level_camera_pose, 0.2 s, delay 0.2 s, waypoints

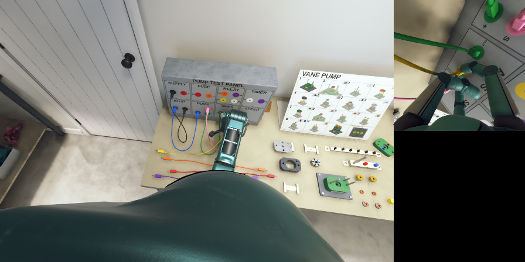R 159 760 506, 11 61 78, 8 -79 61, 20, tips 0 29 105, 10 5 147, -13 8 149. Base. Head 18 61. Camera 1689, 0 87 49, 100 0 0
R540690376511561578508421561020t500500500i500500500m500500500 B500500500 E500500

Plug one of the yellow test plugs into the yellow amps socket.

R540690376512561578509421560005i485491490m518490490 E499500
